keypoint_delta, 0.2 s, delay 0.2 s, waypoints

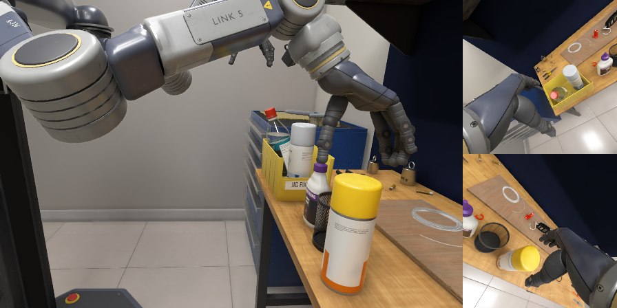R 196 107 395, 1 98 -19, 100 0 4, 90, tips 15 -6 124, 21 100 126, 4 99 125, -12 100 122, -28 100 105. L 57 -55 861, 0 100 0, -100 0 -4, 96, tips 15 12 123, 21 -106 124, 4 -106 125, -13 -107 122, -28 -104 102. Camera 331, 1 27 96, 100 -3 0

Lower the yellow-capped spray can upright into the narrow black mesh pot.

R500505499505500500496500500t500500500i500500500m500500500r500500500 L500500500
